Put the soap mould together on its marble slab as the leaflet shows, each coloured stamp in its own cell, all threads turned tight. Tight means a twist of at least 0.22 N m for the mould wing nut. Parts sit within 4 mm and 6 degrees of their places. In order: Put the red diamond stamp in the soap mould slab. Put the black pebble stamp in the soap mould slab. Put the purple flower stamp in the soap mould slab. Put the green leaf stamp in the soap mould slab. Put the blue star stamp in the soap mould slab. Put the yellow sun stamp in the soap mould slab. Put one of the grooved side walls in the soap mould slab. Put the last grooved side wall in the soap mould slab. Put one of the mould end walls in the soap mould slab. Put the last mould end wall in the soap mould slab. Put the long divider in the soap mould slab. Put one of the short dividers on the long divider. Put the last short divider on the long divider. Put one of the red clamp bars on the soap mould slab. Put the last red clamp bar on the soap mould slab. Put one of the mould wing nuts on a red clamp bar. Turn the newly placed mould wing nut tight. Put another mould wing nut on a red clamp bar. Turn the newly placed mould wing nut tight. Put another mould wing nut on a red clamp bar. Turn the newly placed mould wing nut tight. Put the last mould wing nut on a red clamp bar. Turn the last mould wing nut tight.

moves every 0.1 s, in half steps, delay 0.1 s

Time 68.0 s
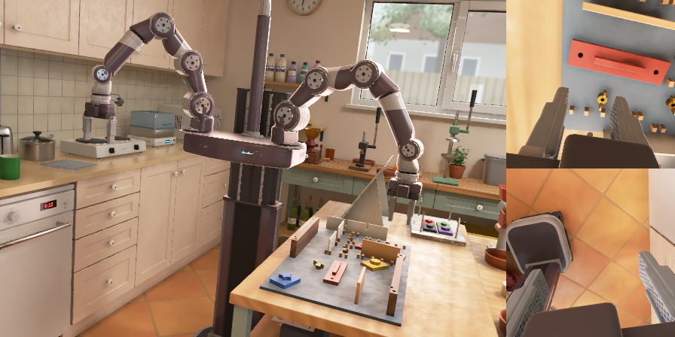C511 R370565633500600501407499537094e414459654 L623599576500600500411500546045e587485598

L393498424498510504500
L394498422498510504500
L394498422499508502500
L394498422499508502500
L394498422499510502500
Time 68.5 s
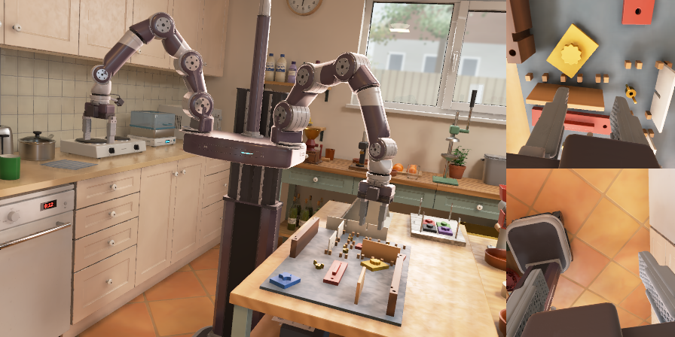C511 R370565633500600501407499537094e414459654 L594599554500600500415500553045e570483585

L394498422499510502500
L396498423499508502500
L396498423498508504500
L395498421496508503500
L395498421497508501500
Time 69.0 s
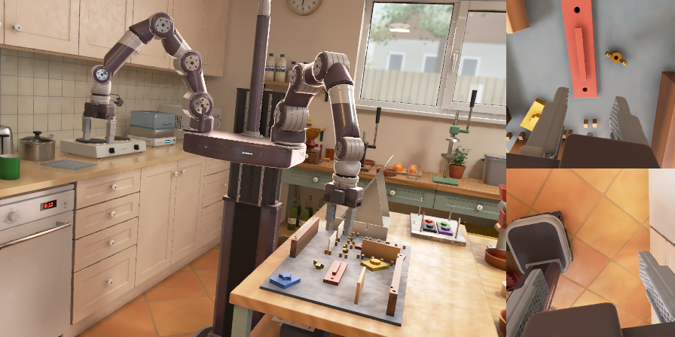C511 R370565632500600501407499537094e414459654 L565599532500600500420500560045e552487573

L397498422499510502500
L399500423499510502500
L412512432497508501500
L429528446
L456546467499502502500
